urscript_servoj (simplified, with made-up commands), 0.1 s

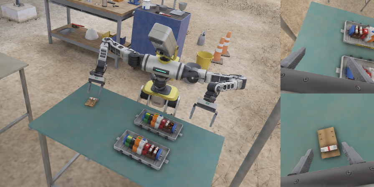R joints 86 117 -93 138 -106 51 22, 324 -404 62, 57 4 -82, 6 -100 -1, 75. L joints 9 97 7 127 84 -64 -146, 431 338 186, 64 -9 -77, -14 -99 0, 110. Torso joints 354. Base. Camera 1557 237 1067, -79 -20 -58, -32 94 12
right: servoj([1.4980, 2.0498, -1.6233, 2.4094, -1.8458, 0.8917, 0.3837])
right: rq_move(82)
left: servoj([0.1513, 1.7001, 0.1262, 2.2212, 1.4726, -1.1143, -2.5485])
left: rq_move(0)
set_torso([0.354])
set_base([0.000, 0.000, 0.0000])

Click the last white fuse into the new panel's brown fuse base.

right: servoj([1.4964, 2.0458, -1.6214, 2.4093, -1.8484, 0.8979, 0.3857])
set_base([0.000, 0.000, 0.0001])
